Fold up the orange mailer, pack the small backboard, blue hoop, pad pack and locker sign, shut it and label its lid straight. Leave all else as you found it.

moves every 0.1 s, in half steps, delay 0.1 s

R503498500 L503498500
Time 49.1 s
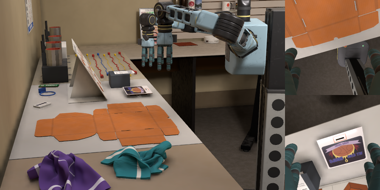C515 R506603800500600500487500401112t519434631i519566631m481566631r481434631e567559846 L521584680500600500513500599112t519566631i519434631m481434631r481566631e575542627

B502503502
B506511508
B511523516
L497504492 B516534524
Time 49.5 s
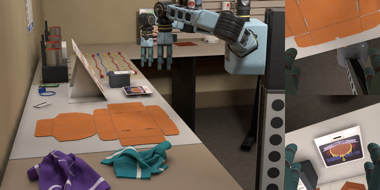C515 R504603796500600500489499401112t519434631i519566631m481566631r481434631e564559843 L521583677500600499511501599112t519566631i519434631m481434631r481566631e575542625

R497500489 B521543530
B525549535
B526554539
B527557541
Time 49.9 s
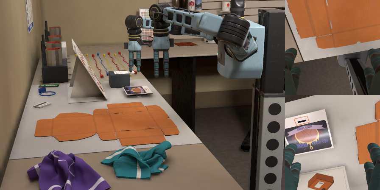C515 R487603764500600500498500400112t519434631i519566631m481566631r481434631e545559821 L515584647500600500502500600112t519566631i519434631m481434631r481566631e575542604

B527557540
B526554538
B523549535
B520542530
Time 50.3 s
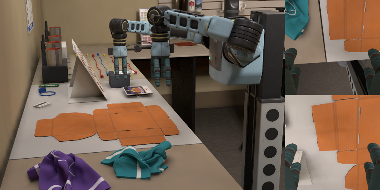C515 R471603724500600500510500401112t519434631i519566631m481566631r481434631e522559787 L513584611500600500490500599112t519566631i519434631m481434631r481566631e578542575

B516532523
B511522516
B506511508
hold
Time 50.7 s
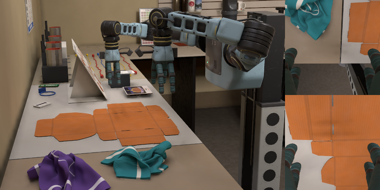C515 R465603702500600501516501401112t519434631i519566631m481566631r481434631e510559766 L514584592500600500483500599112t519566631i519434631m481434631r481566631e581542558

hold
hold
hold
hold
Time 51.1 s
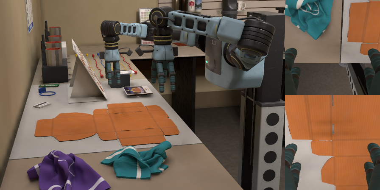C515 R465603703500600500516500401112t519434631i519566631m481566631r481434631e509559764 L515583593500600500483500599112t519566631i519434631m481434631r481566631e581542557

hold
hold
hold
hold
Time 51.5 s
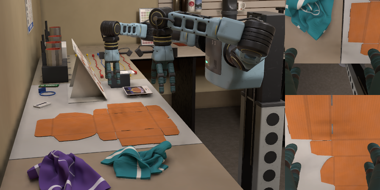C515 R465603703500600500516500401112t519434631i519566631m481566631r481434631e509559764 L514584592500600500483500599112t519566631i519434631m481434631r481566631e581542557

hold
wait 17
L500502503500504503500
L494506506499514507500
L487512513497526514500
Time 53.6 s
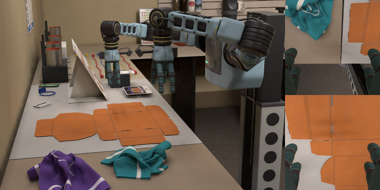C515 R465603703500600500516500401112t519434631i519566631m481566631r481434631e509559764 L514584592499600500485500599112t519566631i519434631m481434631r481566631e581542557

L480518520494540523500
L473522527490556533500
L467520538487572541500
L463516551483588551500e513538487
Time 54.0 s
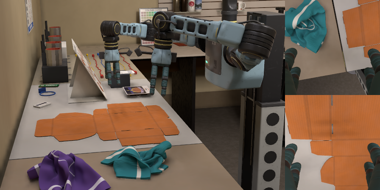C515 R465603703500600500516500401112t519434631i519566631m481566631r481434631e509559764 L510587596485599498511504599112t519566631i519434631m481434631r481566631e582544556

L459506564476600561500e517544486
L448488572475604576500e527552484
L426460565483590588500e531554486
L407430540496568595500e540556486
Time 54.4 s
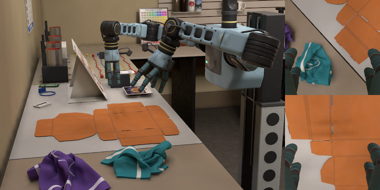C515 R465603703500600500516500401112t519434631i519566631m481566631r481434631e509559764 L500587606450586504557530576112t519566631i519434631m481434631r481566631e584550554

L402404507501550600500e545558489
L414384479499540606500
L436370456487536612500
L467362442475532616500
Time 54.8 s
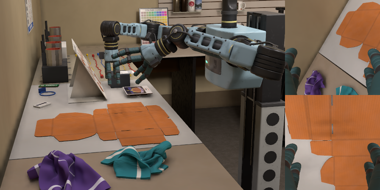C515 R465603703500600500516500401112t519434631i519566631m481566631r481434631e509559764 L483570608414545525551564558112t519566631i519434631m481434631r481566631e591559553

L506362432448528620500
L544374428398518624500
L572396431349500620500
L588422446311482613500e600484527
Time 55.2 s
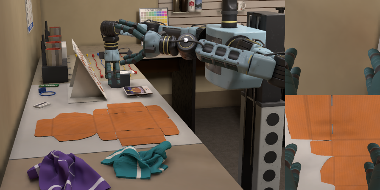C515 R465603702500600500516500401112t519434631i519566631m481566631r481434631e509559764 L484547597406492534498598517112t519566631i519434631m481434631r481566631e604567553

L598442490296478605500e589480530
L600464558311496593500e571484528
L596496616336524574500e541484518
L586538651359554548500e501482501
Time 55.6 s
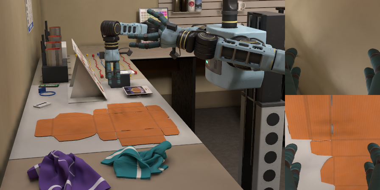C515 R465603702500600500516500401112t519434631i519566631m481566631r481434631e509559764 L500537599414479546449540424112t519566631i519434631m481434631r481566631e620564558

L576584653370576523500e458484483
L567624620374582501500e429486472
L555646566376574489500
L541648510380558482500
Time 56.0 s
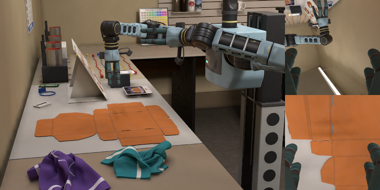C515 R465603703500600500516500401112t519434631i519566631m481566631r481434631e509559764 L514552624443519580418475448112t519566631i519434631m481434631r481566631e617561557

L525634463387540480500
L510612431395524480500
L497586409404510483500
L489560404414498484500
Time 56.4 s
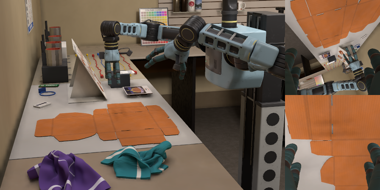C515 R465603703500600500516500401112t519434631i519566631m481566631r481434631e509559764 L518576617466572560407464490112t519566631i519434631m481434631r481566631e604561554

L486538404424490489500
L486520412435484492500
L487508425446484494500e449512497
L490502439459484496500e458512497
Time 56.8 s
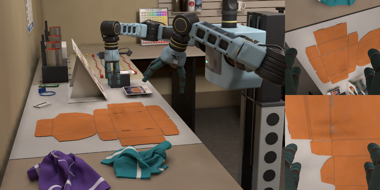C515 R465603702500600500516500401112t519434631i519566631m481566631r481434631e509559764 L516584600470592523405469500112t519566631i519434631m481434631r481566631e595562552

L493498456472488497500e470510499
L496498473482492499500e480506500
Le486506497
hold
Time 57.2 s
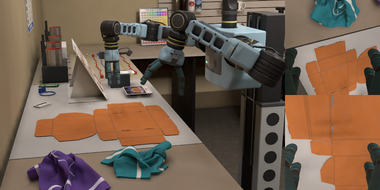C515 R465603702500600500516500401112t519434631i519566631m481566631r481434631e509559764 L514584592470595506405470499112t519566631i519434631m481434631r481566631e590563552

hold
hold
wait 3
L504496501
hold
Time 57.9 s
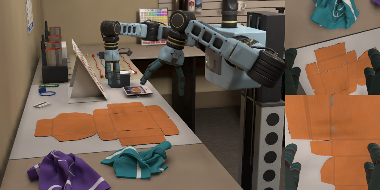C515 R465603703500600500516500401112t519434631i519566631m481566631r481434631e509559764 L514584592470595505405470499112t519566631i519434631m481434631r481566631e589564552

hold
L503498503
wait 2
R520518492t500505500i500495500m500495500r500505500 L506512523500500503500t500488500i500512500m500512500r500488500
R541536479 L510524544500498506500
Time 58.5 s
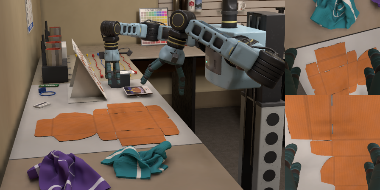C515 R465603703500600500516500401112t519434631i519566631m481566631r481434631e509559764 L514584592470595505405470499112t519566631i519434631m481434631r481566631e589564552

R565560466t500505500 L513538569501498507500t500489500i500511500m500511500r500489500
R579576460t500504501i500493502m500493502r500507502 L513548586501500510500t500489499i500510499m500510499r500490499
R585588458t500514502i500478503m500478503r500522503 L496554595501500510500t500489499i500511500m500511500r500489500
R581596459t500500499i500500499m500500499r500500499 L476554595503500511500t500489494i500511496m500511496r500489496
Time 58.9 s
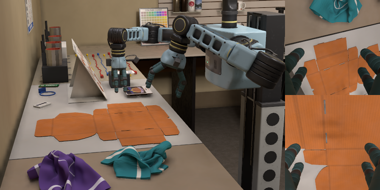C515 R474612697499600501516501401104t519440631i519560632m481560632r481440632e509563765 L516589602466594504406466498090t519552631i519447631m481447631r481553631e588565552

R564598467t500497499e499540493 L463552593503500511500t500486486i500512489m500512489r500488489
R545594477i500511497m500511497r500489497e499538490 L459550595503502511500t500484482i500515484m500515484r500485484
R528582489e500530494 L466550599501502510500t500487486i500515484m500515484r500485484
R516566496 L475548605501500510500t500495494i500512488m500512488r500488488
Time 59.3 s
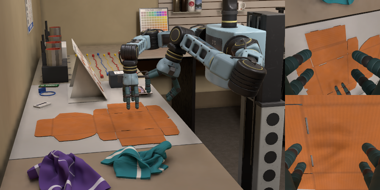C515 R485629691500600501516501401101t519441631i519558631m481558631r481442631e509570764 L510599618461592505408461498057t519534619i519462623m481462623r481538623e573572555

R507546499497498500500i500501500m500501500r500499500 L484544606501500510500t500497496i500505494m500505494r500495494
R503534500 L494542607503500511500t500498498i500503496m500503496r500497496
R501526501 L506544607503500511500t500494498i500507498m500507498r500493498
R501522501 L514544607501500510500t500499500i500501499m500501499r500499499e424536571
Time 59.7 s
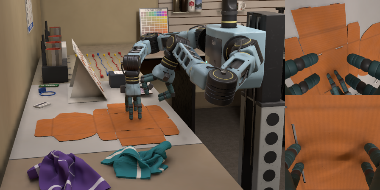C515 R487639690500600500517500401104t519440631i519560631m481560631r481440631e509574763 L506607636456590506410456498038t519527611i519472612m481473612r481528612e556580564

L525544605503500508500t500501500
R503514503 L533544603503500508500
L542548599503502508500e441514574
L551550593501502510500e438486574
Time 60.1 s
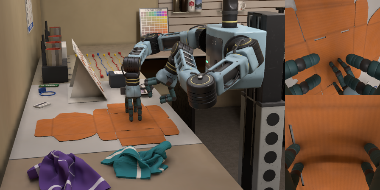C515 R487640690500600500517500401105t518439631i519560631m481560631r481439631e509574763 L509614652451587506413451497035t519526611i519474611m481474611r481526611e544587577

L559554582501500510500e438464576
L565558571501500510500e443464579
L562564548503500508500e456464569
Rr500502501 L555564530503502506500e469470557
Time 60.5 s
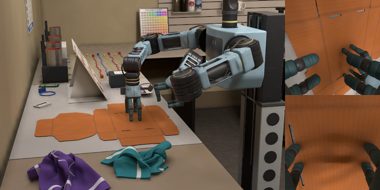C515 R487640690500600500517500401105t518439631i519560631m481560631r481439631e509574763 L519624669445583507416445497037t519527611i519474611m481474611r481526611e533583591

L538560510e482476535
L524548499500502500500e492488517
L511530494
hold
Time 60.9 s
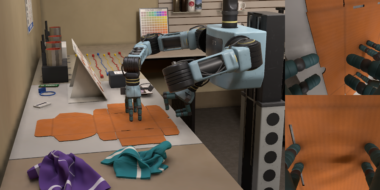C515 R487640690500600500517500401105t518439631i519561631m481561631r481439631e509575763 L527635673442581508418442497037t519527611i519474611m481474611r481526611e528579599

Rt500501501i500499501
Rm500499501
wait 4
L497502500
hold
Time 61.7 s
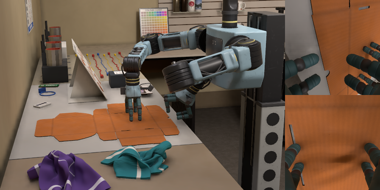C515 R487640690500600500517500401105t518439631i519560631m481560631r481439631e509574763 L527637672443582508418443497037t519527611i519474611m481474611r481526611e528579599

Rt501502499r500502500
Ri500499500
Rt501502500m500499500
hold
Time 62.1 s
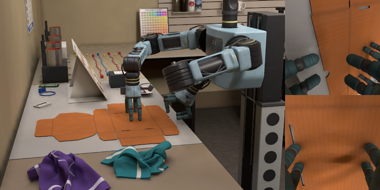C515 R487640690500600500517500401105t519440630i519561631m481561631r481440631e509575763 L527637672443582508418443497037t519527611i519474611m481474611r481526611e528579599

hold
R501516501r500503501 L497508497
R501520501 L494518497
L492522497
Rt500502501 L492520497
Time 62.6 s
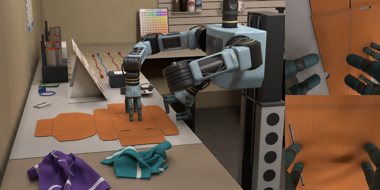C515 R487640690500600500517500401105t519440630i519561631m481561631r481439631e509575763 L527638672443582508418443497037t519527611i519474611m481474611r481526611e529580598

Rr500503502 L489512497
Ri500498501 L484508496
L483504497
Rt499502502 L483502497497500500500
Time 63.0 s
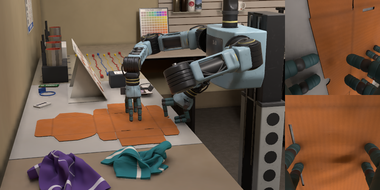C515 R487640690500600500517500401105t519440631i519560631m481560631r481439631e509575762 L525641671443582508418443497037t519527611i519474611m481474611r481526611e529580597

L486500500480500500500
L486498503462502501500e473476569
Rr500504501 L489496506449504503500e465452600
Rt500501501i500497501m500497501 L492494506446504503500e469434616
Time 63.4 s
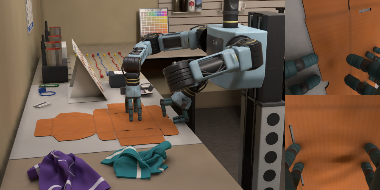C515 R487640690499600500517500401105t519439632i519560631m481560631r481439631e509575762 L523641671443582503418443500038t519527611i519473611m481474611r481526611e527579602

Rt500506501i500489502m500489502r500510502 L490494504442502504500i500502498e479434623
Rt500512502i500480503m500480503r500519503 L490494501441500503500e492450619
Rt500517502i500473503m500473503r500526503 L490494499443498503500i500503497
Rt500515502i500477503m500477503r500523503 L490496499451494501500m500498501
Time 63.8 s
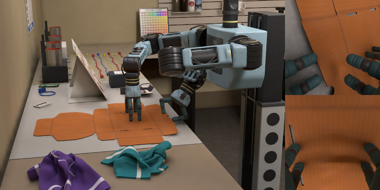C515 R487640690500600500516500401105t519439632i519560631m481560631r481440631e509575762 L523640671442578478419445520039t519527611i519471613m481475610r481526611e523569622

Rt500509501i500486502m500487502r500515502 L494498494469480500500i500501499m500497501e507506555
Rt500503501i500495501m500496501r500507501 L493500490483464500500m500497502e506496540
Rt500499501i500500501m500501501r500503501 L489500486494452500500i500499501m500497502e504488527
Rt500498500i500502500m500503500r500501500 L487502484499446501500e504486524
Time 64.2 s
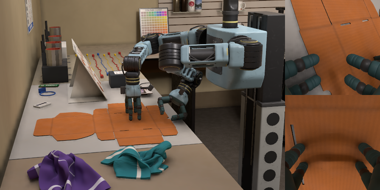C515 R487639690499600499517499401088t519447632i519551633m481550633r481447632e509575763 L522639670446569452416452525036t519527611i519474610m481475610r481526611e524568633

Rt500497500i500504500m500505500r500499500 L484502482500442503500e503496514
Rt500496499i500505499m500506499r500497499 L484504482500442503500e501506507
Rt500496499i500505499m500506499r500497499 L487504484500444503500e501498507
Rt501496499i500505499m500506499r500497499 L492502489503448506500e501494507
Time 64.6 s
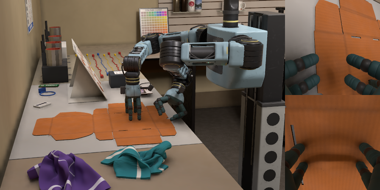C515 R487639690499600499516500401090t518446632i519552633m481551633r481446632e509574762 L522638668462570439412453500037t519527611i519473611m481473611r481526611e525567636

Rm500506499 L493500490514462514500
Rt501496500r500498500 L493498490525478523500
Ri500502500r500498500 L492498492534492528500m500501498
Rm500506499r500498500 L490498493535500530500m500503497
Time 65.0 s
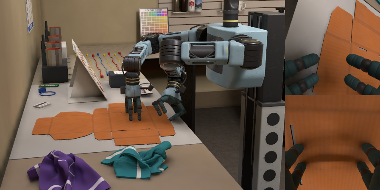C515 R487640690499600499517499401096t518445632i519557632m481552633r481444632e509574762 L523638667477573436417450473037t519527611i519473611m481470614r481526611e524565634

L490498496535504530500m500504496
Rr500499500 L490498496537506528500m500505495
Ri500501500 L487498499535510527500m500506495
L484496499533514521500m500506494
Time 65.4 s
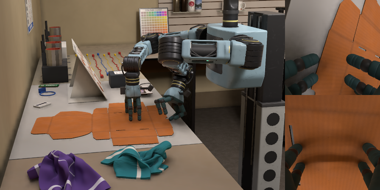C515 R487640690499600500517500401099t518442632i519558632m481555632r481441631e509574762 L522638666462580454425444464037t519527611i519473611m481470614r481526611e523561625

L484496501521510516500m500506494
L487498501511504508500m500506494
hold
Lm500504495
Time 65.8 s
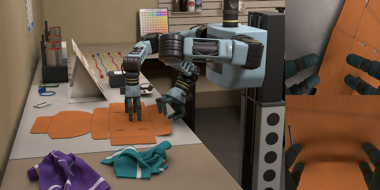C515 R487640690499600500517500401101t518441632i519558632m481557632r481440631e509574762 L521637666452582469427443462037t519527611i519473611m481473611r481526611e523558619

Lm500504496
hold
Lm500503497
hold
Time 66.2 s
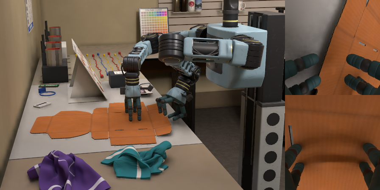C515 R487640690500600500517500401101t518441632i519558632m481557632r481440631e509574762 L521637666452582469427443462037t519527611i519473611m481475610r481526611e524558619

L487500501511500506500m500502498
L486502500525504511500
L484502499538510516500
L484502499544512516500
